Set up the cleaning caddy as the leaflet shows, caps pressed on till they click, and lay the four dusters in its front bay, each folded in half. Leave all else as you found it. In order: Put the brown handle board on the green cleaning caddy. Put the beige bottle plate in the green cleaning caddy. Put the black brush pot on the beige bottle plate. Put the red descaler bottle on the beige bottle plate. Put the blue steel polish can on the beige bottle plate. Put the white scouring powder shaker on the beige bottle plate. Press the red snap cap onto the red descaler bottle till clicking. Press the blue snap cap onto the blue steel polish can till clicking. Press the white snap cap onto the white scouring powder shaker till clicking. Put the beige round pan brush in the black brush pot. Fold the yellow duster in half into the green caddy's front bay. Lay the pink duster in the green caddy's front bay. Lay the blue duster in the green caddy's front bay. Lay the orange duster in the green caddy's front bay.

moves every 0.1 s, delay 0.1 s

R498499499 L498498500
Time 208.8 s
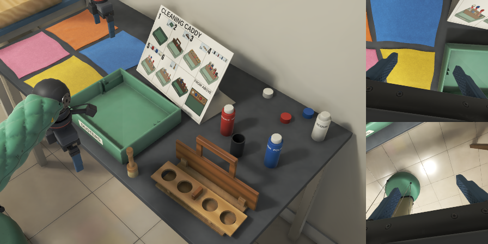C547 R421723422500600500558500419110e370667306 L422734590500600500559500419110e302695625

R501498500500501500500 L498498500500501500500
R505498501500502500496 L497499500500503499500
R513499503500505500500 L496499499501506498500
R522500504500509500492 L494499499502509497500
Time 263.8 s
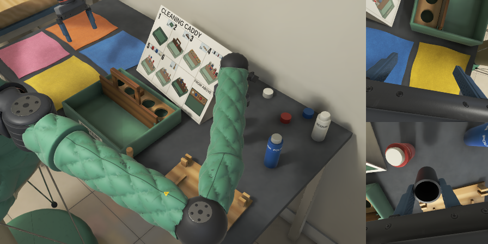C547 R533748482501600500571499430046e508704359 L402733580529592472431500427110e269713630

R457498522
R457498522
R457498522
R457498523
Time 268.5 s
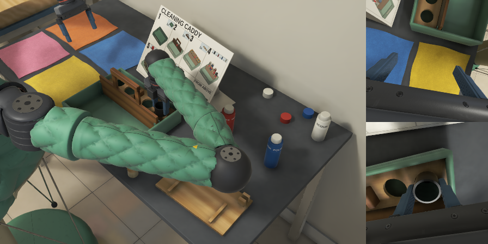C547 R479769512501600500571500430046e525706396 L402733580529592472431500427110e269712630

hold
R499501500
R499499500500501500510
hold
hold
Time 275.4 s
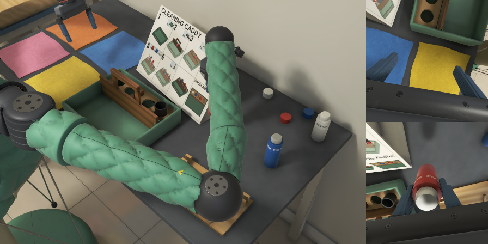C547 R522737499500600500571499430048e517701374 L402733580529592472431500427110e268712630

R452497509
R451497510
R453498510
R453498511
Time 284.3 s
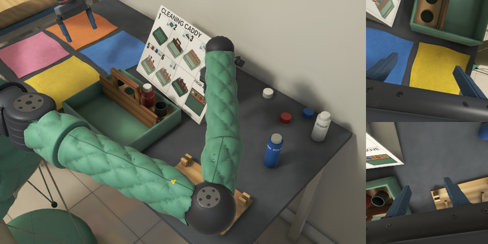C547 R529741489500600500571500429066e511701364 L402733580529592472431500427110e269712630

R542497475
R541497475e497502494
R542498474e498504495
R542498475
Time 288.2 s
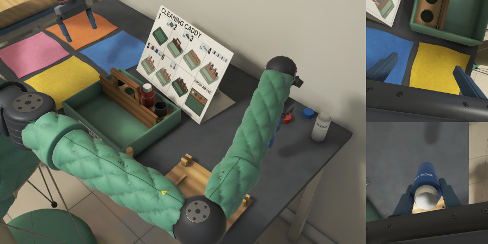C547 R564739468500600500571500429047e506700356 L402733580529592472431500427110e268712630

R455487524
R454488524
R454489523e510504513
R455488522
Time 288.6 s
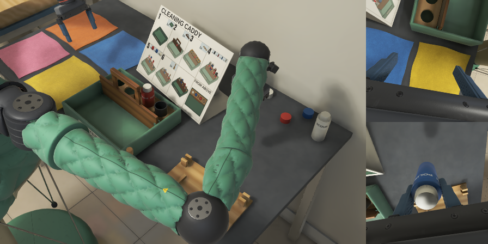C547 R546735478500600500571499429047e508700359 L402733580529592472431500427110e268712630

R454488524
R455488523
R454488524
R456488523
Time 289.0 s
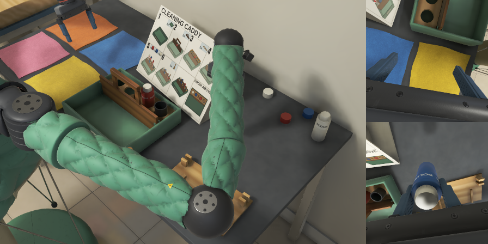C547 R528731487500600500571499429047e512701365 L402733580529592472431500427110e268712630

R455488524
R455488524
R454489524
R455489524
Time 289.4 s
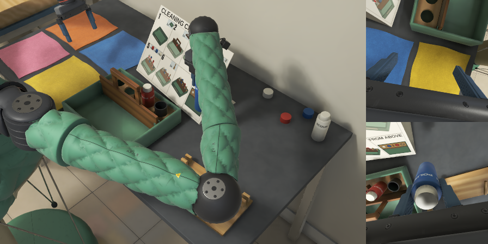C547 R510727497500600500571500429047e517701375 L402733580529592472431500427110e269712630

R455489525
R456490525e516497541
R456492526e516496543
R457493527e515495548
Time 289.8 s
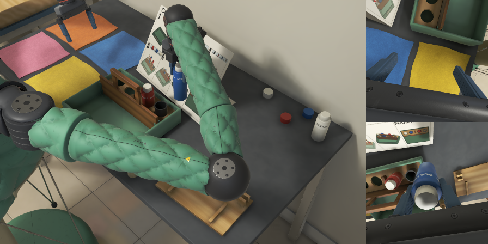C547 R494724507500600500571500429047e522700386 L402733580529592472431500427110e269712630

R456495528
R457495530
R458497530
R458497531
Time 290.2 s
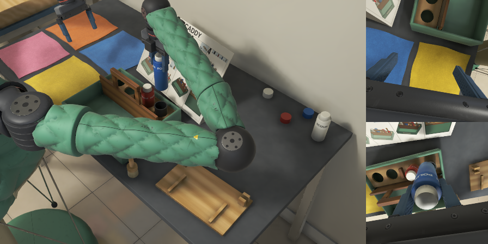C547 R475723520500600500571500429047e529698411 L402733580529592472431500427110e269712630

R459498530
R459498531
R458498531e502495561
R459500530
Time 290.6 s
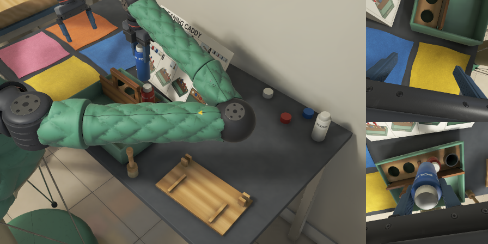C547 R459723533500600499571500429047e531697435 L402733580529592472431500427110e269712630

R463511527
R470525521
R483536512
R493541504
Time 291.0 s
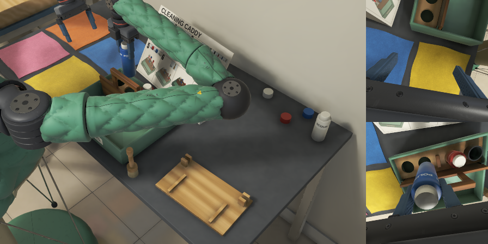C547 R447732543500600499571499429047e530699451 L402733581529592472431500427110e269712630

R499540499e499519500
R500532499e500515498
R499520499
R499511500
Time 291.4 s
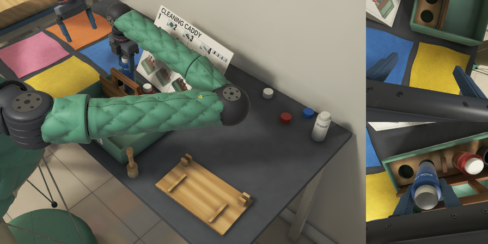C547 R447745543500600500571500429047e530705450 L402733580529592472431500427110e269712630

R499505500
hold
R499498499
hold
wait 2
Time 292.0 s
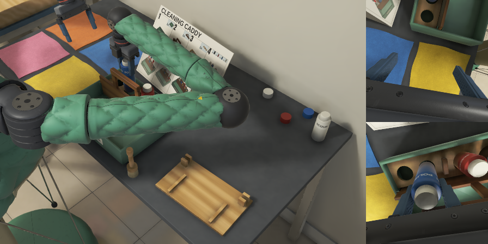C547 R447748543500600500571500429047e530706450 L402733580529592472431500427110e269712630

R499499500
R499500500
R499502499
R499503499
R499503499
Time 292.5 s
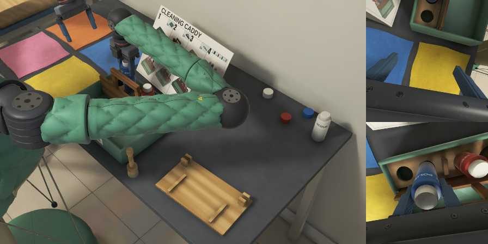C547 R447749543500600500571500429047e530707450 L402733580529592472431500427110e269712630

R499503500
R499503500
R499504500
R499503499
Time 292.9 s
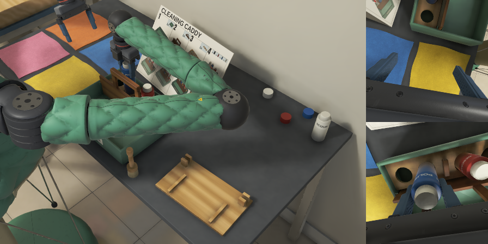C547 R447751543500600500571500429047e530708449 L402733580529592472431500427110e269712630

R499501499
hold
hold
R498500500
R498502500
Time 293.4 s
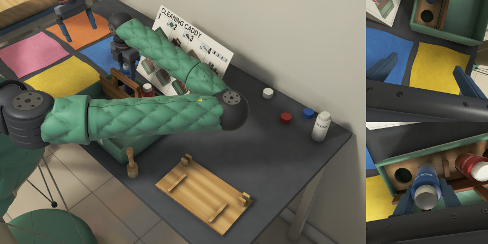C547 R447752543500600500571500429047e530709449 L402733580529592472431500427110e269712630

R499505500
R499507499
R499510499
R499512499
